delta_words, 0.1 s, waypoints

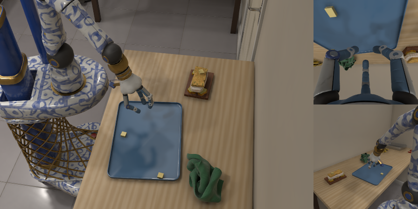R -87 1166 968, 41 88 -24, 76 -18 62, 40, tips 0 -28 146, 24 14 147, -24 14 147. Base. Camera 1274, -2 77 64, 100 3 0

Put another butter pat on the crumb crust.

R left 23 down 7 near 22 tipaway 0t500500501i500500500m500500500 B500500500
